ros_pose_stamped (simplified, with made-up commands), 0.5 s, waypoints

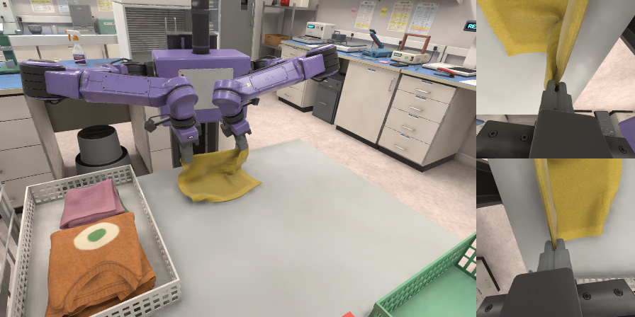R 359 -123 894, -16 8 -98, 98 17 -14, 4. L 327 70 893, -19 36 -91, -98 -17 14, 4. Base. Camera 1072 -246 1319, -80 32 -51, 35 94 5
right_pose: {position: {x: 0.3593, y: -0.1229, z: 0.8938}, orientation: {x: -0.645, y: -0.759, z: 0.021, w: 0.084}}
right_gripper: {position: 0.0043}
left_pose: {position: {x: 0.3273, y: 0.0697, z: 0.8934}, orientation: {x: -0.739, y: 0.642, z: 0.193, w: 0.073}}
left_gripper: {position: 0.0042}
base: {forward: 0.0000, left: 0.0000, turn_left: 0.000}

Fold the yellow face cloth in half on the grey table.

right_pose: {position: {x: 0.3892, y: -0.1170, z: 0.8818}, orientation: {x: -0.645, y: -0.753, z: 0.070, w: 0.114}}
right_gripper: {position: 0.0000}
left_pose: {position: {x: 0.3554, y: 0.0764, z: 0.8794}, orientation: {x: -0.728, y: 0.648, z: 0.223, w: 0.022}}
left_gripper: {position: 0.0000}
